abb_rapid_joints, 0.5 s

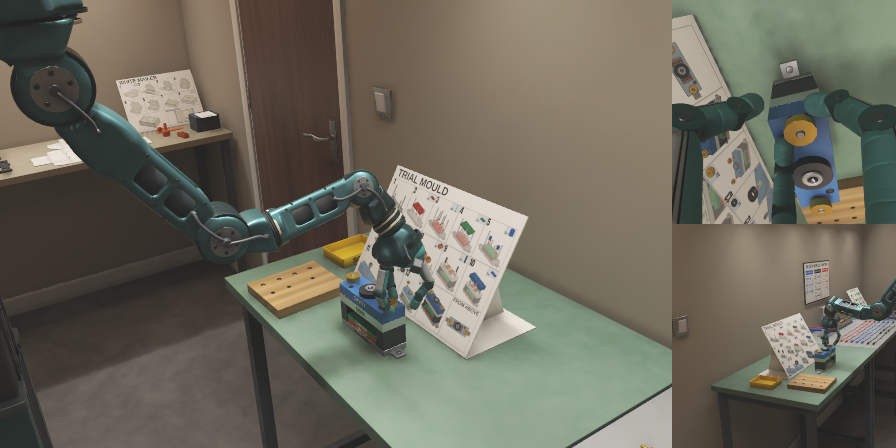R joints 4 30 73 -25 -71 -141, 591 -81 118, -1 0 -100, -74 67 0, 41, tips 0 -28 152, 24 14 152, -27 15 153. Torso joints 831. Base. Camera 17 -977 746, 41 82 -39, 88 -47 -7
MoveAbsJ [4.3,29.6,73.1,-24.6,-71.2,-140.8], vmax, fine, tool0;
g_MoveTo 41.1;
Set_thumb [0.0,-27.7,151.9];
Set_index [24.3,14.0,152.1];
Set_middle [-26.7,15.4,152.9];
Set_torso [830.6];
Set_base [0.0,0.0,0.0];

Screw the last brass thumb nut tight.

MoveAbsJ [3.0,24.2,82.0,-25.0,-75.0,-141.1], vmax, fine, tool0;
g_MoveTo 38.7;
Set_thumb [0.0,-27.0,151.9];
Set_index [23.8,13.8,152.0];
Set_middle [-24.5,13.4,152.5];
